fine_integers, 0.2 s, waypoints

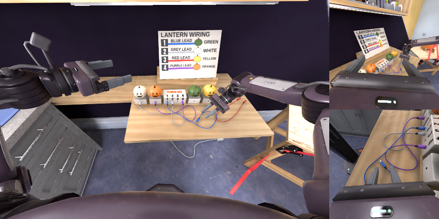R 548 -222 50, -28 69 -67, 93 38 0, 32. L 452 168 378, 71 -67 -19, -69 -72 -3, 110. Base. Camera 133 3 567, 65 3 -76, 4 -100 0
54837,-22197,4993,-13269,-19713,-5938,3155,45219,16848,37768,19660,-8155,16396,11000,0,0,0

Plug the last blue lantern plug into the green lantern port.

53915,-20365,3814,-13268,-19705,-5954,3155,45173,16902,37782,19650,-8160,16409,11000,11,22,1
